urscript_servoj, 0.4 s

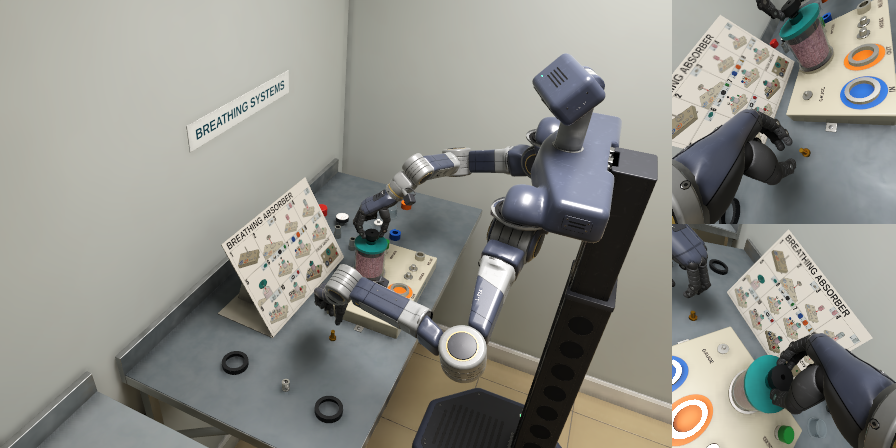R joints 16 68 -75 99 41 -83 50, 483 41 1017, 0 1 -100, 91 42 0, 34, tips 14 21 124, 24 70 125, 6 71 125, -10 41 58, -21 40 53. L joints 81 65 -89 91 91 -63 -46, 461 317 928, 0 0 -100, -64 77 0, 20, tips 15 -30 124, 24 -64 125, 6 -64 125, -10 -40 66, -21 -39 59. Torso joints 628. Base. Camera 23 1275 1928, 35 -75 -56, -90 -44 3
servoj([0.2811, 1.1835, -1.3145, 1.7339, 0.7161, -1.4437, 0.8724]) # right
rq_move(163) # right
set_thumb([0.014, 0.021, 0.124]) # right
set_index([0.024, 0.070, 0.125]) # right
set_middle([0.006, 0.071, 0.125]) # right
set_ring([-0.010, 0.041, 0.058]) # right
set_little([-0.021, 0.040, 0.053]) # right
servoj([1.4082, 1.1415, -1.5599, 1.5868, 1.5910, -1.1059, -0.8060]) # left
rq_move(203) # left
set_thumb([0.015, -0.030, 0.124]) # left
set_index([0.024, -0.064, 0.125]) # left
set_middle([0.006, -0.064, 0.125]) # left
set_ring([-0.010, -0.040, 0.066]) # left
set_little([-0.021, -0.039, 0.059]) # left
set_torso([0.628])
set_base([0.000, 0.000, 0.0000])

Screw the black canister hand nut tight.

servoj([0.0517, 1.2177, -1.3011, 1.6279, 0.5505, -1.8281, 1.4583]) # right
rq_move(158) # right
set_thumb([0.014, 0.019, 0.124]) # right
set_index([0.024, 0.071, 0.125]) # right
set_middle([0.005, 0.072, 0.125]) # right
set_little([-0.021, 0.040, 0.054]) # right
servoj([1.4081, 1.1437, -1.5582, 1.5894, 1.5920, -1.1074, -0.8030]) # left
set_index([0.024, -0.065, 0.125]) # left
set_little([-0.021, -0.039, 0.060]) # left
set_torso([0.627])
set_base([0.000, 0.000, 0.0001])
